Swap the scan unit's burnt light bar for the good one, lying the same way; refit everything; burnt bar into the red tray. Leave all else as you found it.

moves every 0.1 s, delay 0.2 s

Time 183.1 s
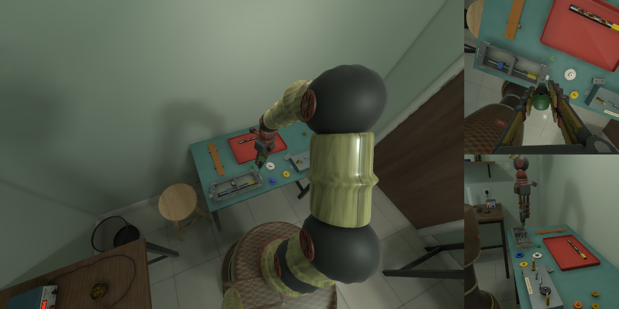C557 R533695367499600500563501577031e539547298

R501499495500438501500
R502499495500438500500
R503498495500438500500
R504498495500438500500
R505498496500438500500
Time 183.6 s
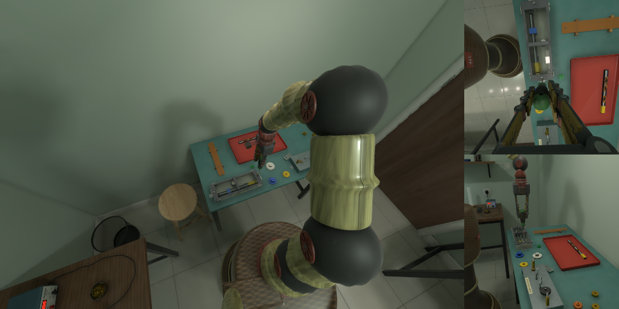C557 R533695365500600499460501591031e538547297

R505498498499438500500
R505498499499438500500
R505499500500438500500
R505499500500438501500
R505498501500438500500
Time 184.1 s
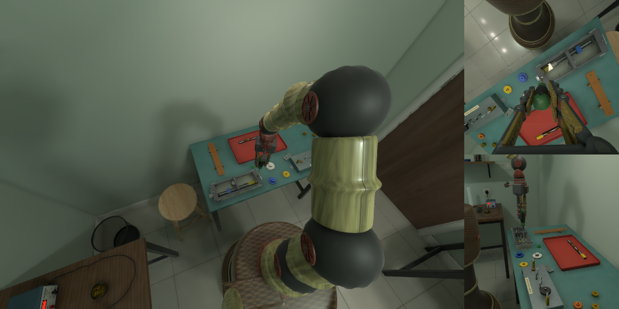C557 R535695363501600499400501505031e539546296

R505498502500438500500
R504498503500438500500
R502498503500438500500
R501498503500438500500
R501499503500438500500
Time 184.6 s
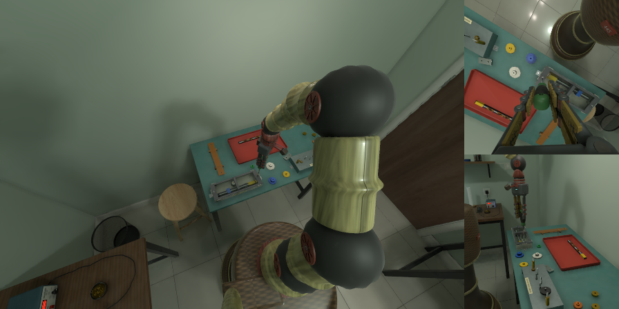C557 R537695365501600501450502413031e540546296

R500499503500442501500
R500502502500462501500
R500504500500489500500
R501504497500522500500
R501501496501543500500
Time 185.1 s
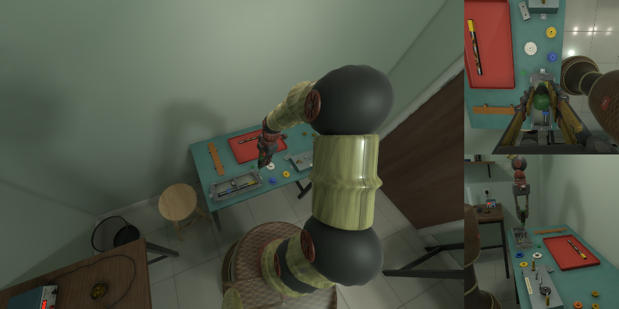C557 R537695367500600502544502410031e540547298

R501501496501535500500
R501501498500516501500
hold
hold
R500501497501525500500
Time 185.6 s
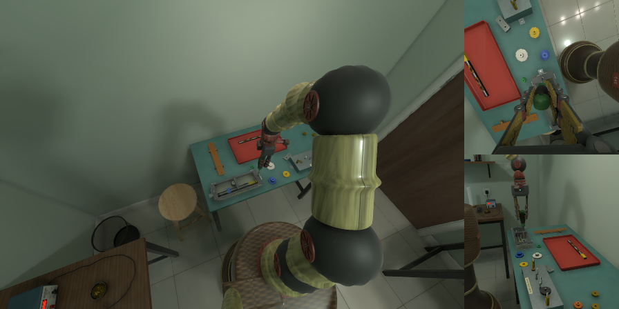C557 R538696366501600502504502400031e540547298

R499501495501549500500
R498501494501561500500
R498501495501563500500
R497501496501563501500
R497501497501563501500
